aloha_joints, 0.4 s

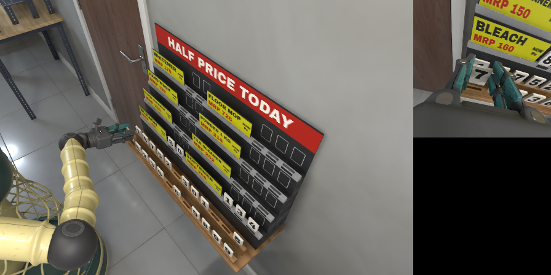R joints 77 -4 66 118 -6 74 98, 458 401 104, 61 71 -34, 76 -65 0, 39. Torso joints 654. Base. Camera 939 -359 989, -11 66 -74, 99 17 -1
[1.336, -0.066, 1.155, 2.055, -0.097, 1.296, 1.715, 0.35, 0.654, 0.000, 0.000, 0.000]

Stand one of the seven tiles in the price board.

[1.413, 0.001, 1.237, 2.104, -0.039, 1.252, 1.692, 0.27, 0.654, 0.000, 0.000, 0.000]
